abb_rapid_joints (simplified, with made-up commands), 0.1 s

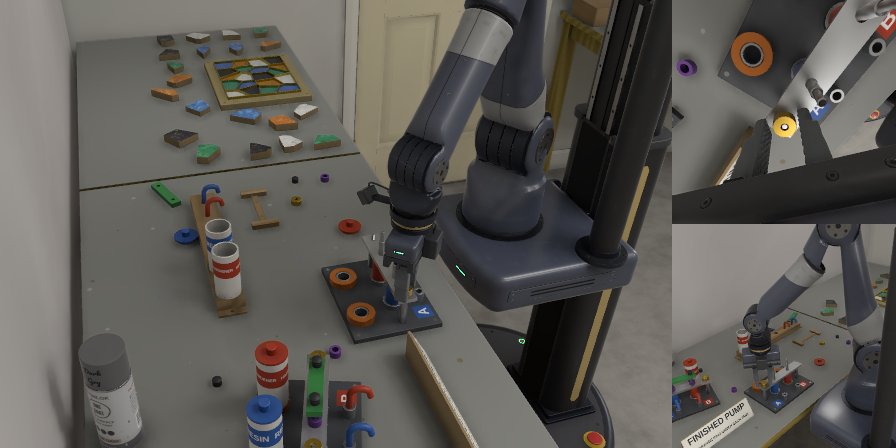R joints -35 22 113 -1 45 75, 328 185 85, 0 -1 -100, -64 -76 0, 29. Torso joints 420. Base. Camera 702 975 808, -25 -78 -57, -96 30 2
MoveAbsJ [-34.8,22.3,113.1,-0.5,44.7,75.3], v10, fine, tool0;
g_MoveTo 29.3;
Set_torso [419.8];
Set_base [0.0,0.0,0.0];

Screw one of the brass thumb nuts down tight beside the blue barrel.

MoveAbsJ [-34.5,22.4,112.9,-0.1,44.9,47.8], v20, fine, tool0;
Set_base [0.1,0.0,0.0];
